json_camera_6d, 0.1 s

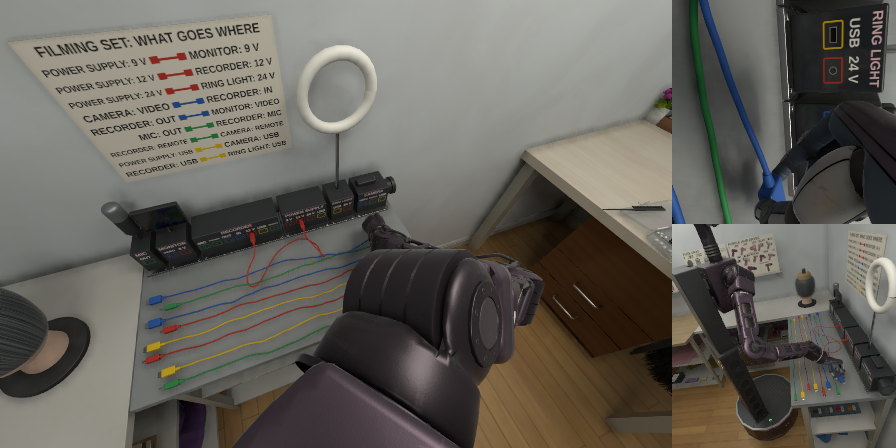R 136 23 829, 50 14 86, -62 -64 46, 8, tips 13 24 104, 13 53 106, 5 37 57, -8 34 51, -18 33 46. Base. Head -59 52. Camera 697, 0 -61 -79
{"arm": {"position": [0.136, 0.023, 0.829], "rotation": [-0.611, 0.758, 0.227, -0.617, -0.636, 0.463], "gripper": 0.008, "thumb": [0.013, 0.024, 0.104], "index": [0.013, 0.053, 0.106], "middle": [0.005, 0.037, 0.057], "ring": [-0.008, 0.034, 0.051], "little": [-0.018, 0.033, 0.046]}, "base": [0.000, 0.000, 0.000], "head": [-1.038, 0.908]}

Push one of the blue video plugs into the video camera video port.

{"arm": {"position": [0.133, 0.016, 0.816], "rotation": [-0.540, 0.824, 0.174, -0.724, -0.560, 0.404], "gripper": 0.000, "thumb": [0.012, 0.030, 0.103], "index": [0.014, 0.048, 0.104], "middle": [0.005, 0.037, 0.057], "ring": [-0.009, 0.035, 0.050], "little": [-0.018, 0.034, 0.045]}, "base": [0.000, 0.000, 0.000], "head": [-1.037, 0.908]}
